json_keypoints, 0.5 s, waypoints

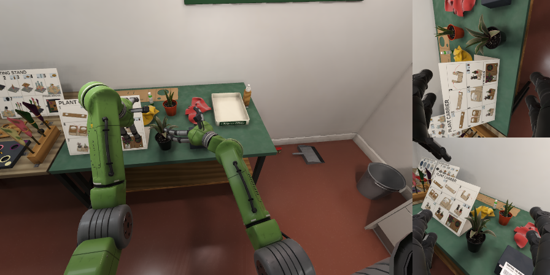R 683 19 1194, 81 56 -17, 58 -80 17, 126, tips 18 -74 147, 18 74 147, -18 74 147, -18 -74 147. L 698 208 1218, 64 0 -77, -77 0 -64, 126, tips 18 74 147, 18 -74 147, -18 -74 147, -18 74 147. Base. Head -6 45. Camera 115 -8 1683, 70 -8 -71, -11 -99 0
{"right": {"points": [585.6, -48.5, 1214.3, 640.4, 76.7, 1181.7, 725.6, -39.5, 1206.2], "thumb": [18.4, -73.9, 146.6], "index": [18.4, 73.8, 146.7], "middle": [-18.4, 73.8, 146.7], "ring": [-18.4, -73.8, 146.7]}, "left": {"points": [621.5, 208.5, 1310.1, 642.1, 208.2, 1171.1, 754.4, 207.9, 1264.5], "thumb": [18.4, 74.0, 146.6], "index": [18.4, -74.0, 146.6], "middle": [-18.4, -74.0, 146.6], "ring": [-18.4, 74.0, 146.6]}, "base": [0.0, 0.0, 0.000], "head": [-0.111, 0.792]}

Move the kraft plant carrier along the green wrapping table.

{"right": {"points": [596.5, -67.8, 1202.6, 649.6, 44.0, 1136.1, 719.5, -84.3, 1136.8], "thumb": [18.4, -73.8, 146.7], "index": [18.4, 73.6, 146.7], "middle": [-18.4, 73.6, 146.7], "ring": [-18.4, -73.6, 146.7]}, "left": {"points": [621.7, 209.2, 1308.9, 643.4, 207.8, 1170.1, 755.0, 208.2, 1264.4], "index": [18.4, -74.1, 146.5], "middle": [-18.4, -74.1, 146.5]}, "base": [0.1, -0.2, 0.000]}
